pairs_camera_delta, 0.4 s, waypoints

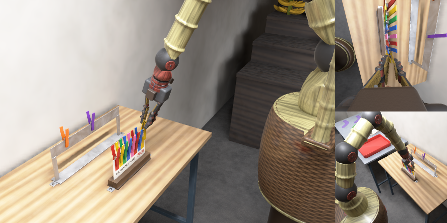R -82 36 1284, -29 77 57, -82 -51 27, 14. Camera 819, 3 -89 -46

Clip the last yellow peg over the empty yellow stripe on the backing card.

position x=-4 y=+24 z=+16 rotation rx=+0.1 ry=+0.0 rz=+0.1 grip=-14
